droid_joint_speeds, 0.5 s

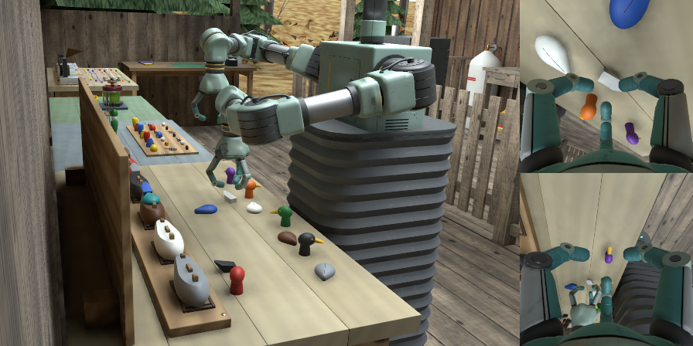R joints 114 79 -106 129 -119 114 31, 340 -377 183, 0 1 -100, -95 32 0, 54, tips 0 -34 135, 30 17 136, -30 18 137. L joints 77 -4 -92 98 -139 111 56, 365 -118 43, 0 1 -100, 98 -18 -1, 39, tips 0 28 132, 23 -14 132, -24 -14 133. Torso joints 403. Base. Camera 830 1241 507, -36 -89 -28, -93 36 4

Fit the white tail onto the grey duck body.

[0.00, 0.00, 0.00, 0.00, 0.00, 0.00, 0.00, 0.62, 0.000, 0.000, 0.000, 0.000, 0.000, 0.000, 0.000, 0.000, 0.000, 0.00, 0.00, 0.00, 0.00, 0.00, 0.00, 0.00, 0.72, 0.000, 0.000, 0.000, 0.000, 0.000, 0.000, 0.000, 0.000, 0.000, 0.000, 0.000, 0.000, 0.000]
